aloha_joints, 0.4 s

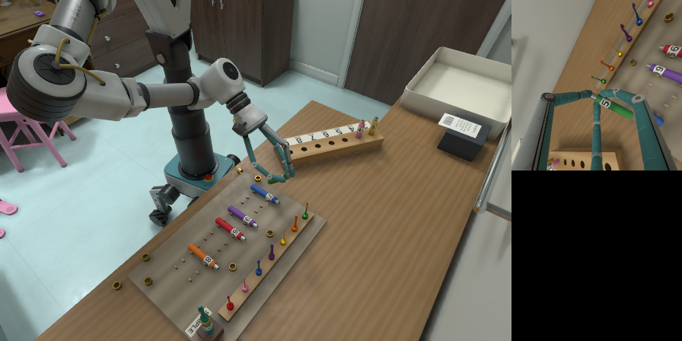R joints 71 65 -115 131 2 -74 -72, 550 -282 126, 71 -17 -68, -66 14 -74, 19, tips 0 -17 199, 13 8 201, -13 8 201. Torso joints 395. Base. Camera 724 -790 724, -31 60 -74, 89 45 -1
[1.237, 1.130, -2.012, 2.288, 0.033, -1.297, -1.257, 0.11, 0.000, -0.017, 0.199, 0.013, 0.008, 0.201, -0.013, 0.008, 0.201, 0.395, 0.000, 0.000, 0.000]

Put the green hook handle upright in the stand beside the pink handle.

[1.139, 0.762, -2.025, 2.141, -0.209, -1.630, -1.107, 0.02, 0.000, -0.013, 0.199, 0.002, 0.003, 0.198, -0.003, 0.003, 0.197, 0.395, 0.000, 0.000, 0.000]
